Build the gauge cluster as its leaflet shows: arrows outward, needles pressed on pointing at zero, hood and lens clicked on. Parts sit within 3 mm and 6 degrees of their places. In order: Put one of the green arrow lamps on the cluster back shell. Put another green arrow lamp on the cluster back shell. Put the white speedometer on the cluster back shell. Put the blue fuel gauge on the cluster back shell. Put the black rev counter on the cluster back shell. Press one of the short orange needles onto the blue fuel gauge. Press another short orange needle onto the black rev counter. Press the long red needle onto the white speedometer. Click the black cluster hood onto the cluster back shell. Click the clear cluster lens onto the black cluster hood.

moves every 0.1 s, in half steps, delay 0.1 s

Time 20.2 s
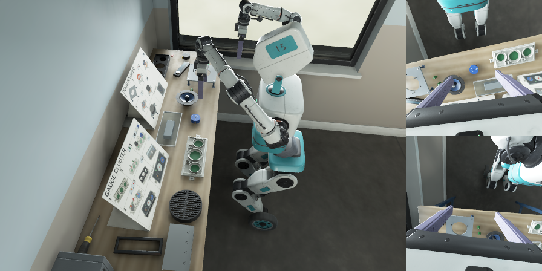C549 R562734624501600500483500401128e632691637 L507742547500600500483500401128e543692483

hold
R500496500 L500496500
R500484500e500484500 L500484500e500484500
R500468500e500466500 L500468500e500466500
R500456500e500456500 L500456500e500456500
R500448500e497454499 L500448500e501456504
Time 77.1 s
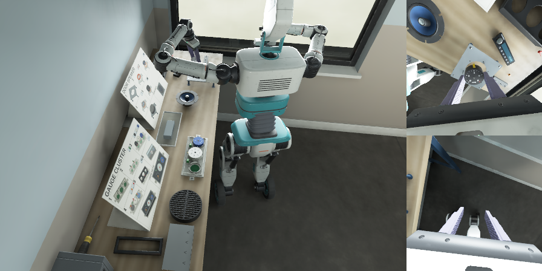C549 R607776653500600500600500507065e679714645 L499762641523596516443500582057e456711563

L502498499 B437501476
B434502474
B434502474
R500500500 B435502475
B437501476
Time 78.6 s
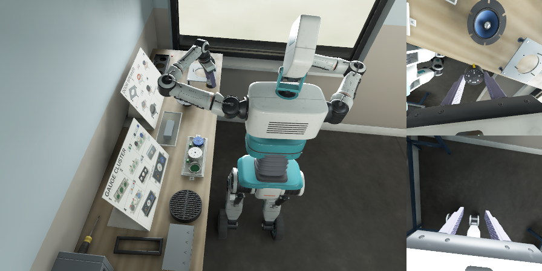C549 R629776579500600500599500489065e700714553 L521762586525596512458500591057e465711516

R497500499 L499498498 B500500531
B499500539
R498500501 L497500499 B499500547
B500500554
B500500561
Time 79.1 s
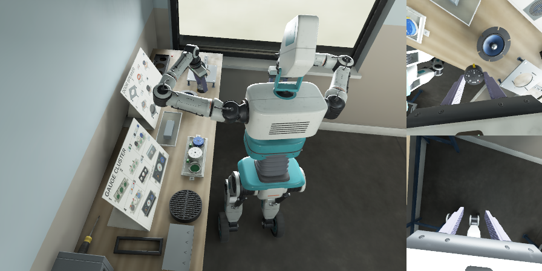C549 R614776582500600500600500503065e689714566 L506762573523596515445500584057e461711498

B500500567
B500500571
L499498498500498500500 B500500575
B500500578
B500500580
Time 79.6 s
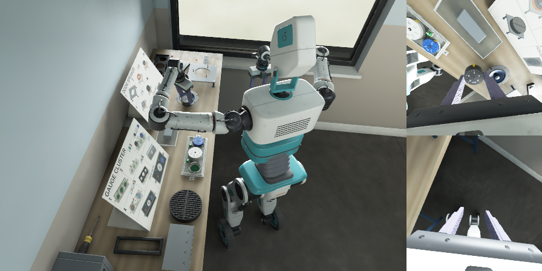C549 R586776583500600500595500530065e664714586 L484762545518596521425500566057e461712462

B500500581
B500500580
B500500579
R500500500 B500500577
B500500574
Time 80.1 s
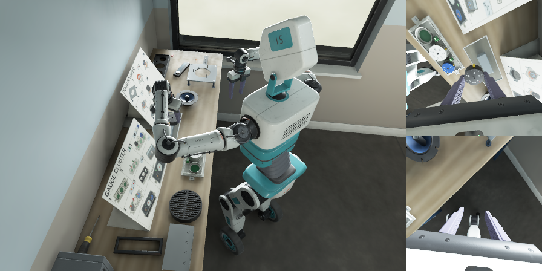C549 R554776574500600500582500557065e628714601 L469762507511596526408500540057e472712421

B500500569
B500500564
B500500558
B500500551
L501500502 B500500544
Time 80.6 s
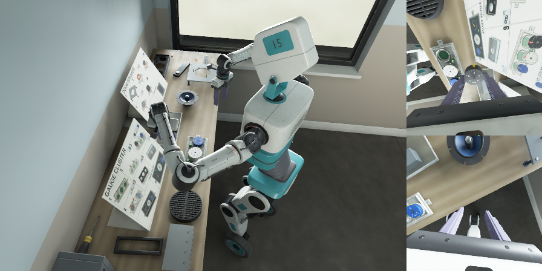C549 R532776560500600500565500576065e595714604 L466762475504596528401500516057e490712391

B500500536
B500500527
R501500502 B500500518
R503500501 L501500502500502500500 B500500509
R503500501
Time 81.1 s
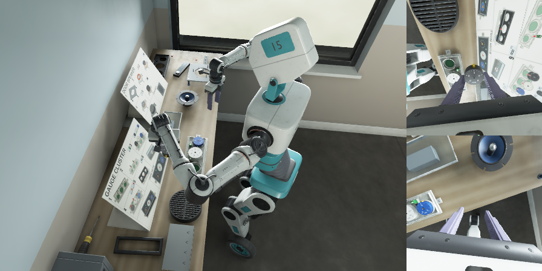C549 R524776553500600500557500582065e579714603 L467762460501596528400500505057e502712378

hold
hold
hold
L517508501500516500500
L537516505500536500500
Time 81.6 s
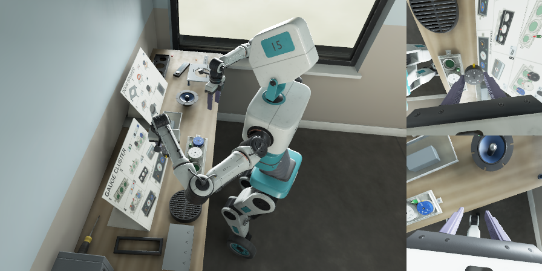C549 R524776553500600500557500582065e579714603 L467762461502596528400500507057e502712378

L551522507500550500500
L559526506500558500500
L563532505500562500500
L563534505501564497500
L560536503501564497500
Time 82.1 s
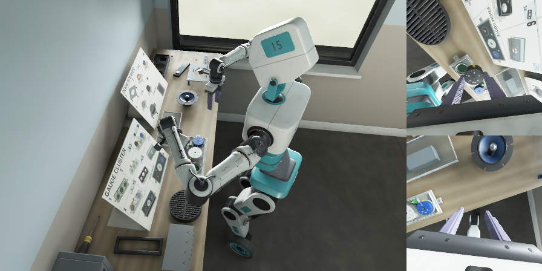C549 R524776553500600500557500582065e579714603 L482770462515596523417500556057e502713378

L556540503500564500500e488492515
L551544502500564500500e483492520
L547548501500564500500
L538556500500564500500
L527558499500562500500
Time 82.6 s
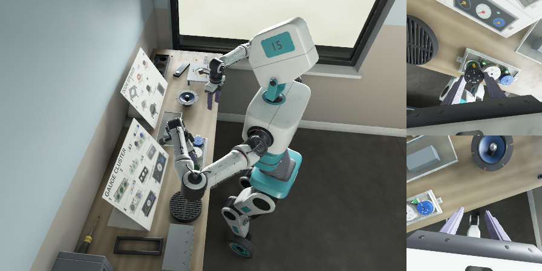C549 R524776553500600500557500582065e579714603 L497782463526596510464500593057e498713383

L518552498500548500500
L508542497502532499500
L501524497502516499500
hold
hold
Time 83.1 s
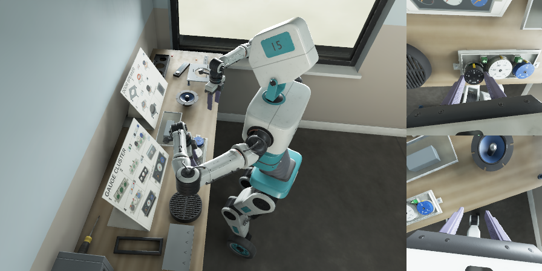C549 R524776553500600500557500582065e579714603 L500793463529596501497500600057e493715389

hold
hold
L498504501
L498508501
L498510501
L498510501
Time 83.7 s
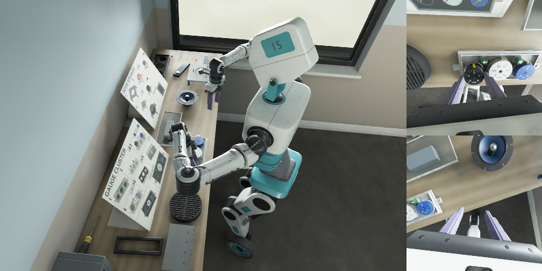C549 R524776553500600500557500582065e579714603 L500794463528596501496500600057e493716389

L500512500
L500514500
L500514500
L500514500
hold
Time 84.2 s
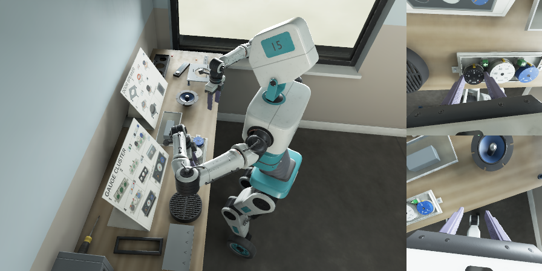C549 R524776553500600500557500582065e579714603 L500797463529596501496500600057e492717389

hold
L500504500501500502510
L500504500501500502508
hold
hold
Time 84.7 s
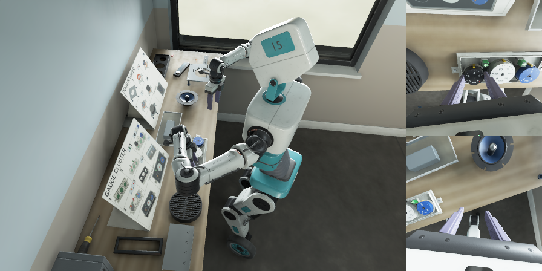C549 R524776553500600500557500582065e579714603 L500798463528596501497500600057e492717389

hold
L500500500
hold
hold
L499472498e503486501
L496444495498496501492e509476489
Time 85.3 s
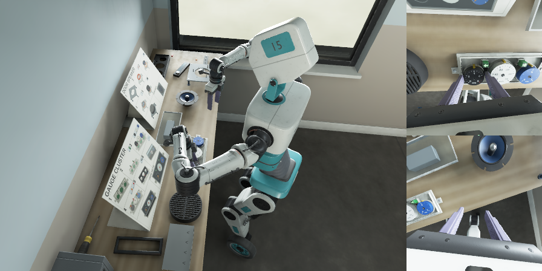C549 R524776553500600500557500582065e579714603 L500798463528596501496500600065e492717389

L483434474499488503500
L470440447499480504484
L459456425499478504500
L453476414497478505492
L450490411497476505500
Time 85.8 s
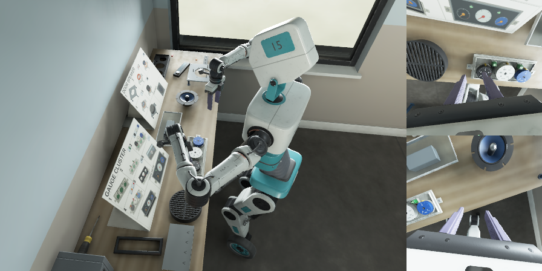C549 R524776553500600500557500582065e579714603 L492783450524597505482500598041e501716378

L449496409498476507493
L448498407498478507500
L448500407496478506492
L453502408496476506500
L455502407496476506500
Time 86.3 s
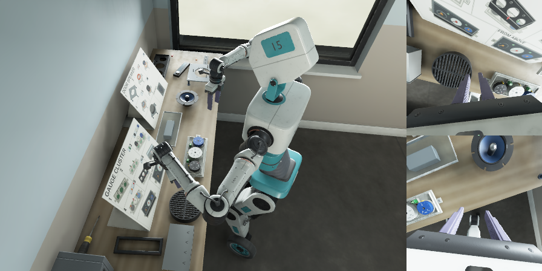C549 R524776553500600500557500582065e579714603 L479782425517598508460499592026e517724365

L458502404496476506500e535522484
L461500401496478506500e533522485
L466500402496478506500e530520488
L467500401494476506500e526514489
L471502400493476504500e519514494
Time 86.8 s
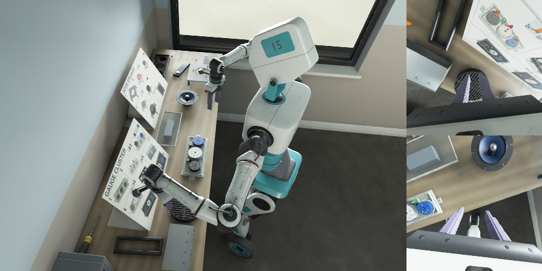C549 R524776553500600500557500582065e579714603 L468782398511599509441499580026e527729361

L475500399495478504500
L477500398496478506500
L481502397494476506500
L483500396493476504500
L483500398493478504500
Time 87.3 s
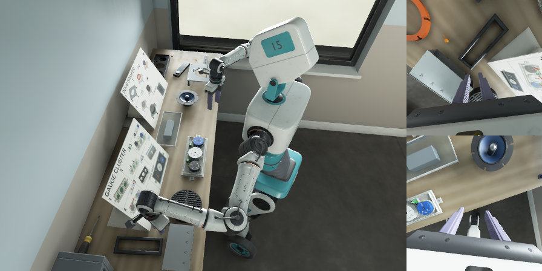C549 R524776553500600500557500582065e579714603 L463782373506600507426499567026e532732359

L483506398493478504500
L483514398493476504500e491500503
L485528402493476504500
L486542412493478504500
L489552441492482503500
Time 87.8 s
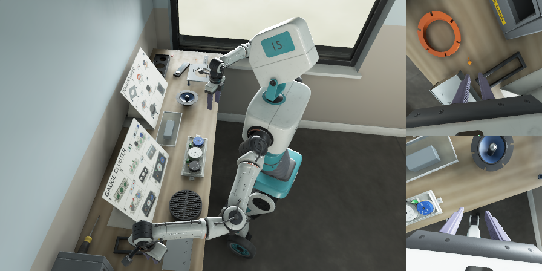C549 R524776553500600500557500582065e579714603 L459787343501600503412500547026e531731359

L492552469494486502500
L494532487497492503500
L497512497
L498502501498500501500
hold
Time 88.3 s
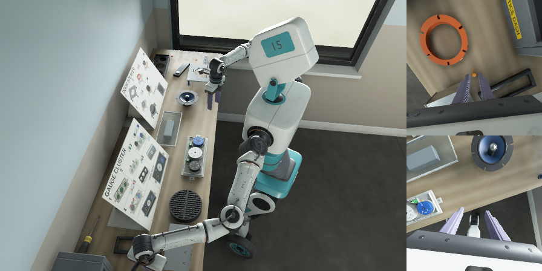C549 R524776553500600500557500582065e579714603 L458795336500600500408500539026e530730360

L501502502
L501518502
L501534502
L500534500
L500528500
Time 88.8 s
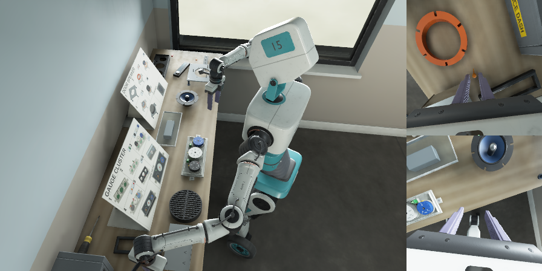C549 R524776553500600500557500582065e579714603 L458800336500600500408500539026e530731359

L500516500
hold
hold
L500498500500500500481
hold
hold
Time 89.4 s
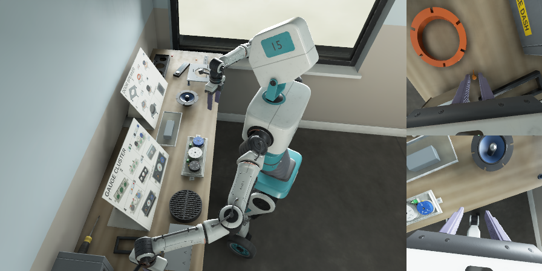C549 R524776553500600500557500582065e579714603 L458803336500600500408500539025e530731360

hold
hold
hold
L498472501
L499440504500498500500e500506500
L502420520500492500500e506502498
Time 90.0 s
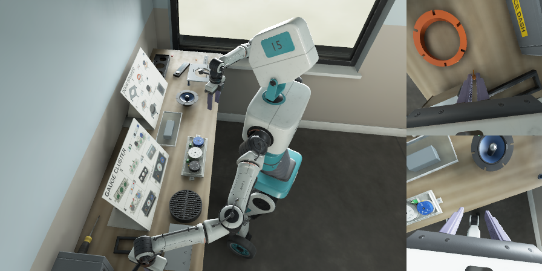C549 R524776553500600500557500582065e579714603 L458799336500600500408500539012e530730359

L506418542500486500500e509502497
L511436570499482498500
L514458592499482498500
L515478604501482497500
L515490609504482499500
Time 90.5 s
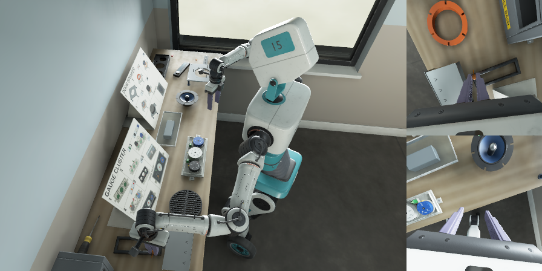C549 R524776553500600500557500582065e579714603 L460782354499600498403500525012e533732358

L515498609502482499500e498506501
L515502611502482499500e492504503
L514502611502480499500e487498504
L515502611504480499500e479492507
L517502610504482499500e475490508
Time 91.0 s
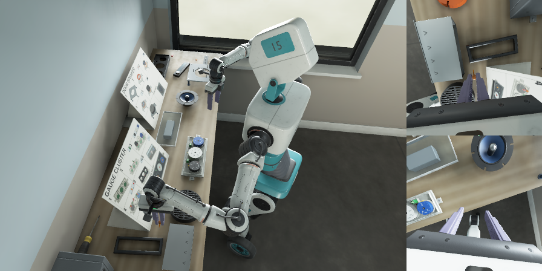C549 R524776553500600500557500582065e579714603 L464781383499600498400499508012e533733359

L519502609502482499500e472488509
L521502609502482499500
L523502608501482497500
L525502608501482497500
L527502607502482499500
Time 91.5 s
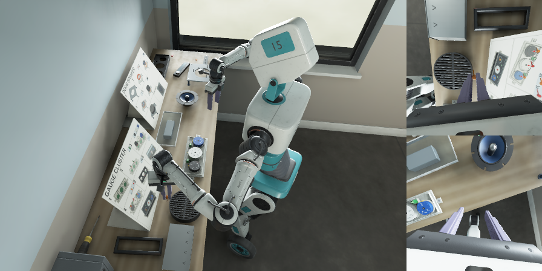C549 R524776553500600500557500582065e579714603 L469781412500600498400500490012e524728362

L531502608504482499500
L531500606504482499500
L533500605502482499500
L534500604502482499500
L538500601502482499500e442456559
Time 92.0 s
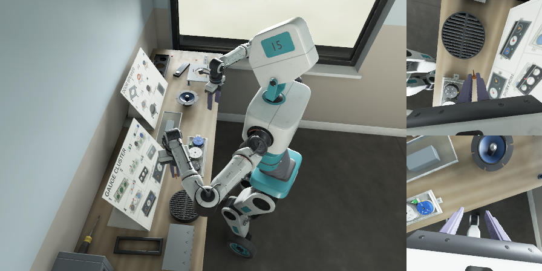C549 R524776553500600500557500582065e579714603 L477781441500600499404500474012e509719371

L539500601502482499500e442456567
L539500601503480501500e444460579
L541502600502480499500
L541500600502482499500
L541500600502482499500
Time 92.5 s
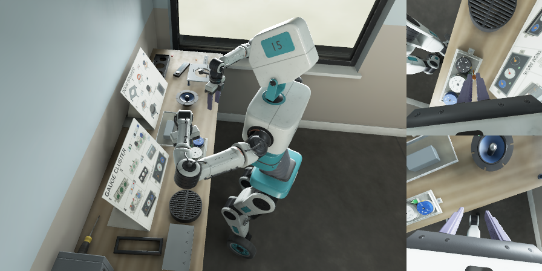C549 R524776553500600500557500582065e579714603 L488781469500600499410499457012e492708392

L543502599502482499500
L543504599502482499500e474476607
L543512598502482499500e483482613
L539520592503482501500e489494607
L529534568502486499500e493508580
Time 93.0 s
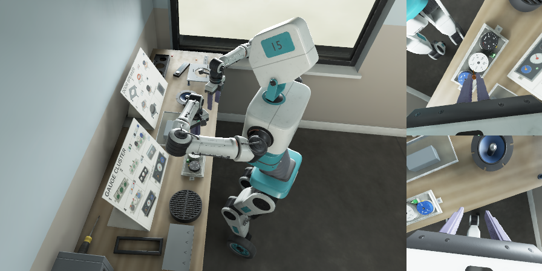C549 R524776553500600500557500582065e579714603 L500783496500600499418499442012e483702422

L516540541502490499500e495516548
L506528517e498512520
L501510504
hold
hold
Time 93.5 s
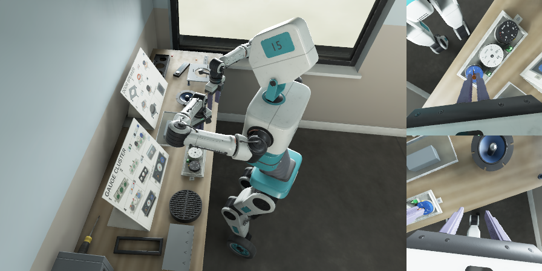C549 R524776553500600500557500582065e579714603 L503790504500600500422500437012e482704434

L498506501
L498512501500502500500
L498514501
L499514498
L499516498
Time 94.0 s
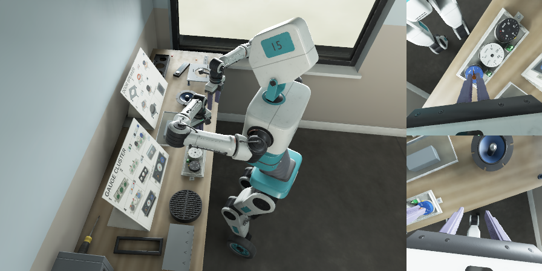C549 R524776553500600500557500582065e579714603 L503792504500600500421500438012e482705434

L500518500
L500522500
L500528500
L498530501
hold
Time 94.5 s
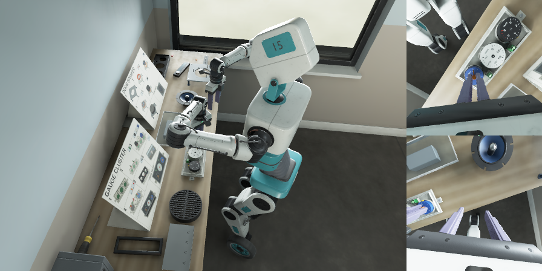C549 R524776552499600500557500582065e579714603 L503794504499600500422499438012e481707435

L498512501
L500496500
L500492500
L500492500
hold
